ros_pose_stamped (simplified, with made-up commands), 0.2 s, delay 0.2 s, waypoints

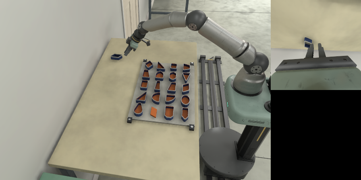R 783 -198 76, 55 8 -83, -20 98 -4, 15. Base. Camera 441 1004 915, 17 -70 -69, -98 -19 -5
pose: {position: {x: 0.7828, y: -0.1980, z: 0.0757}, orientation: {x: -0.103, y: 0.951, z: 0.010, w: 0.291}}
gripper: {position: 0.0153}
base: {forward: 0.0000, left: 0.0000, turn_left: 0.000}

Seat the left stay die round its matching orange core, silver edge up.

pose: {position: {x: 0.8487, y: -0.2399, z: 0.0719}, orientation: {x: 0.008, y: 0.937, z: -0.012, w: 0.348}}
base: {forward: 0.0000, left: 0.0002, turn_left: 0.000}
